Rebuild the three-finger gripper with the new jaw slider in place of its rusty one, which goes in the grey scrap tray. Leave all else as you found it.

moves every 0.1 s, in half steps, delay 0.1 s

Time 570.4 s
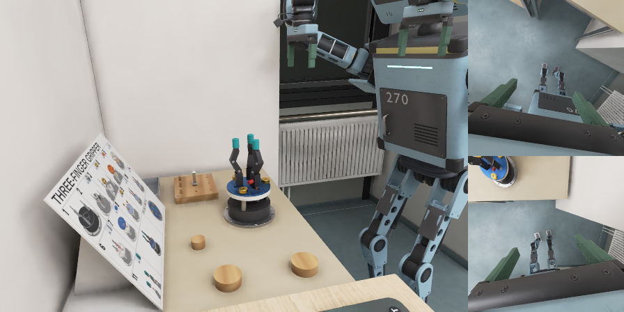C519 R556516523500600500459500591110e570488595 L631509477500600501460499591110e655488413

hold
R502488500500500502500e497508495 L502490500500500502500e482512506
R505466503499500504500e497514487 L505472503499500504500e485502511
R505452503e507502485 L507458504e509474514
R504456501e521482488 L505458503e530462513
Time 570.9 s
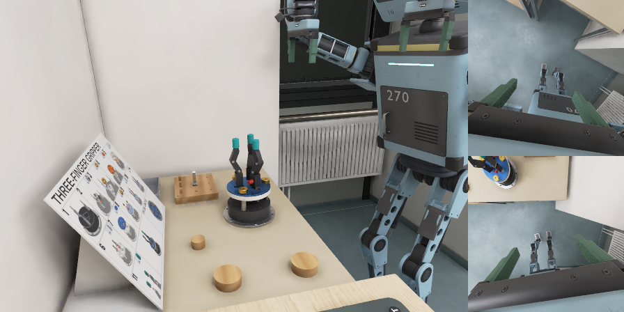C519 R557509524498600499459500591110e570489592 L632503478497600500460499591110e654486415

R500478500500500498500e525480491 L498474500e530472511
R493504496501500496500e514494491 L491496496501500496500e518492504
R489518495 L487508493
R490514498502500498500 L491508496501500496500
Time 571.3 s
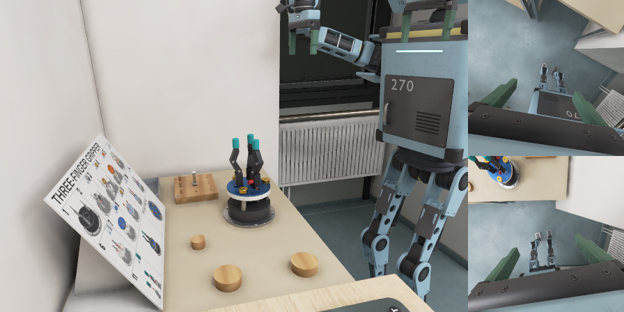C519 R557507523500600500458500591110e574486591 L631500478499600500459499591110e658482417

hold
R506492501
hold
B501502500
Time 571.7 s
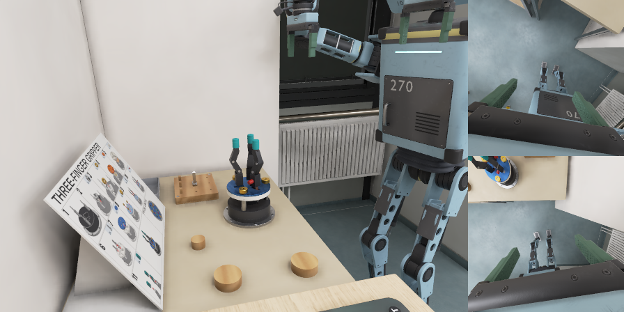C519 R556508523499600500458499591110e573487590 L631501477500600501460499591110e657483416

B504507498
B508514497
L501500494 B511520496
B513524495
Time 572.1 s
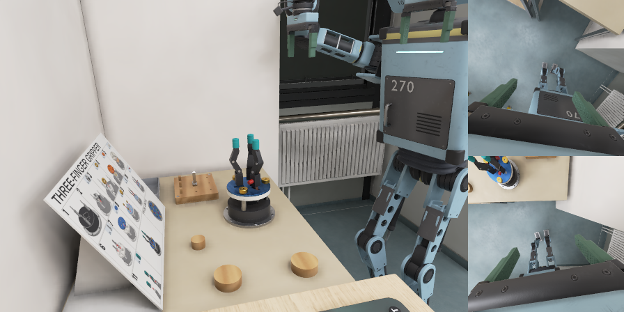C519 R555508519500600500459500591110e573487585 L630501472500600500460500592110e656483411

B516528494
B518531493
B519534492
B519535492
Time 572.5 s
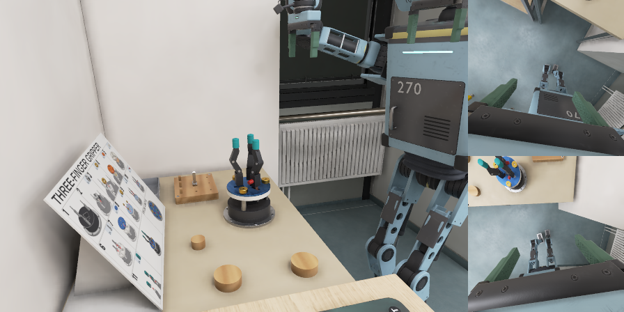C519 R554508508499600500461500592110e573487576 L627501460500600500462500592110e653483400

B520535492
B519534493
B518532493
B516529494
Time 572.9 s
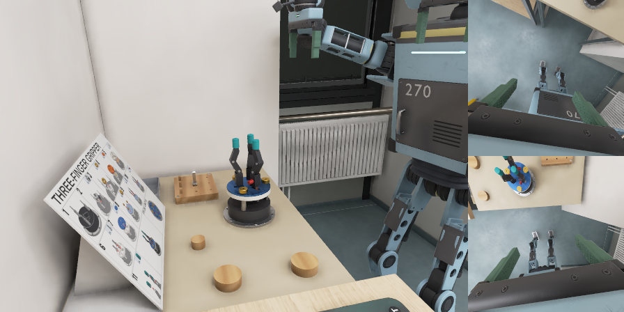C519 R551508491499600500463499593110e572487558 L623501442500600501464499593110e647483379

B514525494
B511520495
B508514497
B505508498
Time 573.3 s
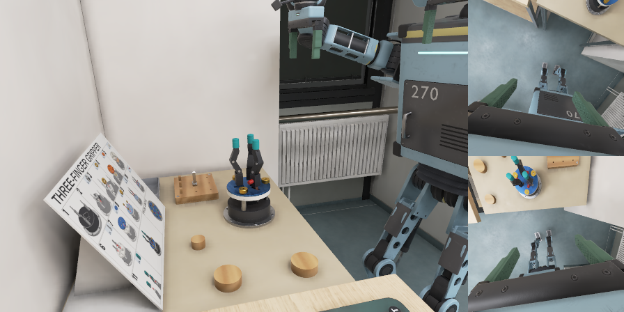C519 R550508482500600501464499593110e571487549 L621501432500600501466499594110e644483370

B503504499
B506504499
B515509498
B526515497
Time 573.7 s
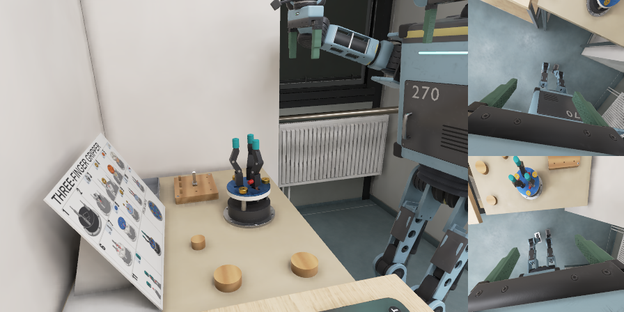C519 R549507481499600500465500594110e569487546 L620500430500600500466500594110e641483366

R492504490500500498500 B536521496
B544526494
B549530493
B553532493
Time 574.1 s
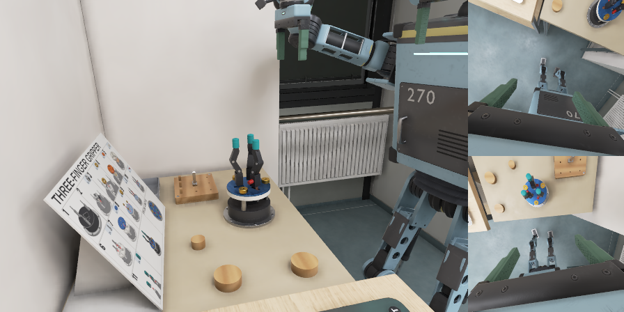C519 R534508466500600500466500594110e557487532 L604501414500600500468500595110e626483351

B556533493
R498500498 B556533492
B555532492
B552530493
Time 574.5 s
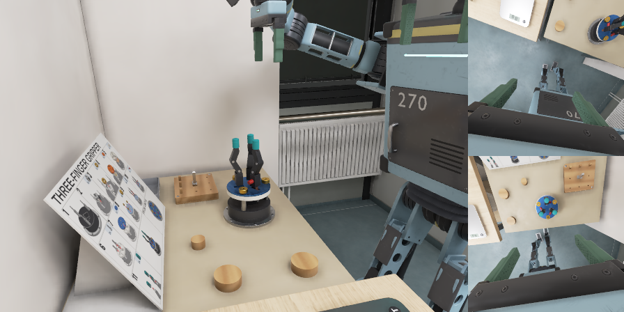C519 R516508447500600500469500595110e540487512 L585501393500600501470499595110e605483330

B547527494
B540524495
B533520495
B524514496
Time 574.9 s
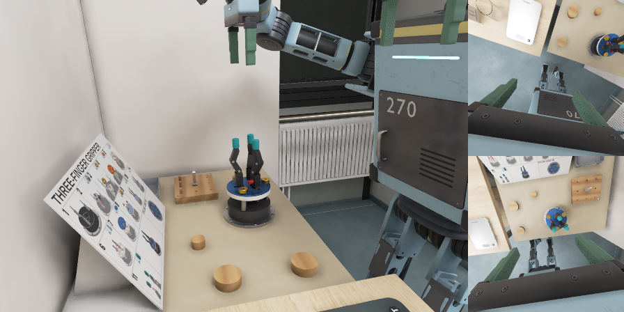C519 R503508434500600500470500595110e529487501 L571501380500600501471499596110e592483318

B514508498
hold
hold
hold
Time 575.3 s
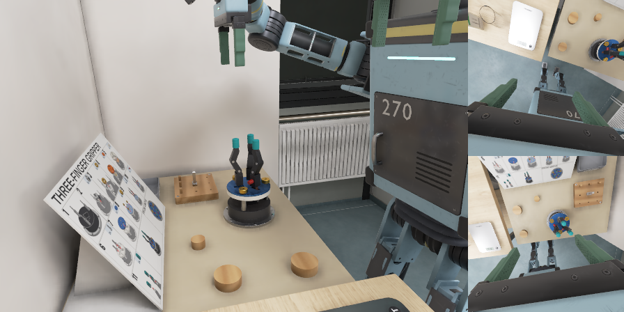C519 R499508431500600500471500596110e525487496 L567501376500600501472499596110e586483312

hold
hold
hold
hold
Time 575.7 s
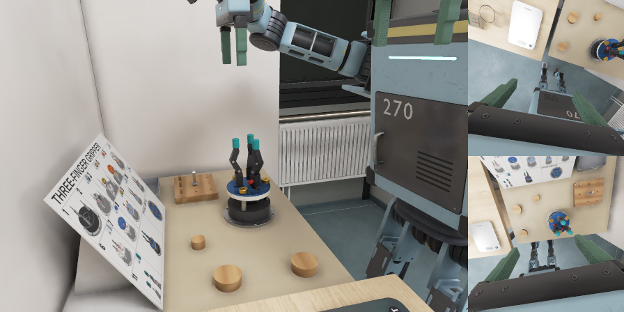C519 R499508431500600500471500596110e525487496 L567501376500600501472499596110e586483312

hold
L494500490e508498494
L481500475e518498486
L465500455e525498479
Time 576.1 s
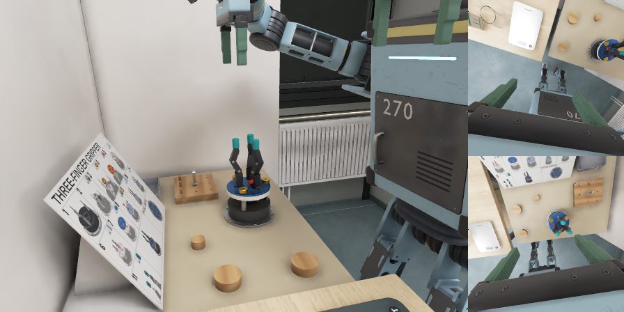C519 R499508431500600500471500596110e525487496 L565501374500600501472499596110e587483310

L456498443e532496477
L456502443e527498480
R500500500 L464500453e522494486
L473500467e514494491
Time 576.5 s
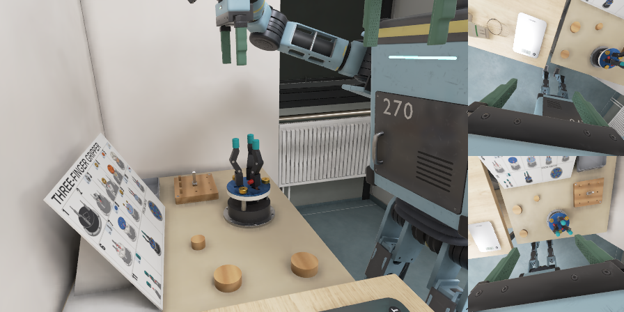C519 R499508431500600500471500596110e525487496 L557501363500600501472499596110e592482307

L484498480e512494494
L494498490e506494499
L498500498
hold
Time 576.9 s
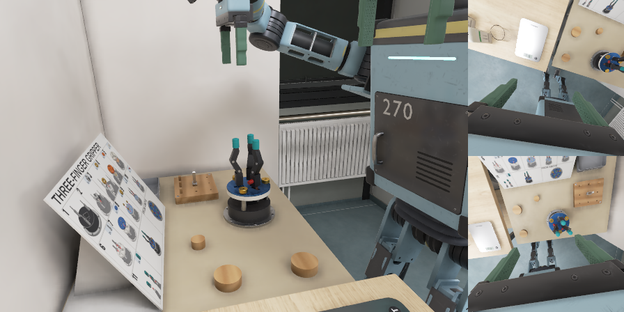C519 R499508431500600500471500596110e525487496 L554500359500600501472499596110e595481305

hold
hold
R500500500500502500500
R500500500500506500500
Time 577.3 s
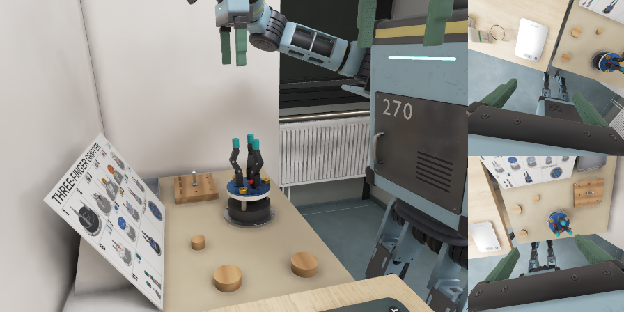C519 R499508431500600500471500596110e524487496 L554501359500600501472499596110e595482305

R500504498500510500500
R498506498500516500500
R498510498500522502500e503494505
R498510498502526502500e505490505
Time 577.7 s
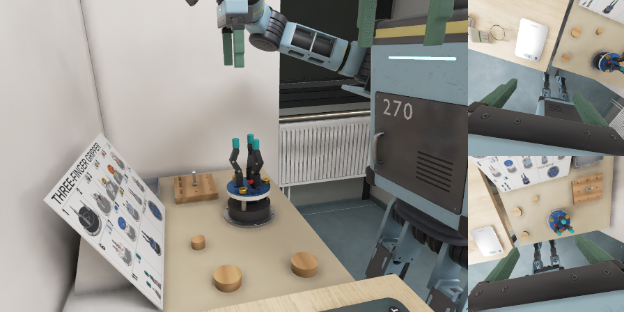C519 R499509430500600500482500598110e525487496 L554501359500600501472499596110e595481305

R500510498500532502500e503490505
R499516496500536500500e503494505
R497518497500540502500e503492505
R497518497500546502500e505490507 L500498500
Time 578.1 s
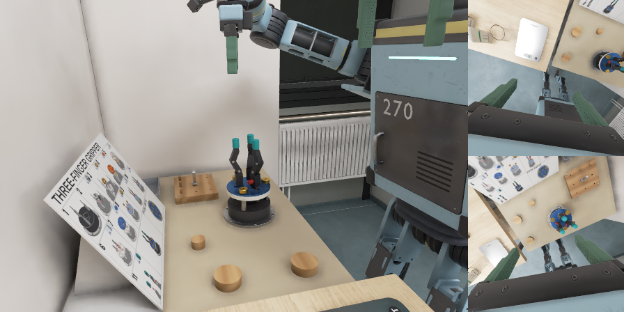C519 R498512430498600501509499600110e526485497 L554501359500600501472499596110e595481305

R498522500500550502500e504492509
R498522500500554502500e505492507
R496522501500556502500e506490508
R496526501498558500500e504490509
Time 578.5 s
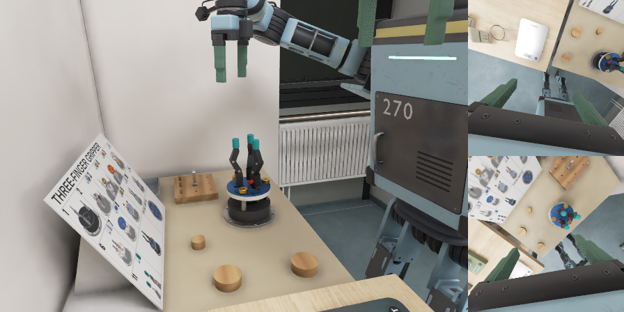C519 R498517430497600502548500588110e527483499 L554500359500600501472499596110e595481305

R497528503498560500500e504490509
R497528505498562502500e504490509
R496524507498564502500e508488510
R496530509498564500500e506492510
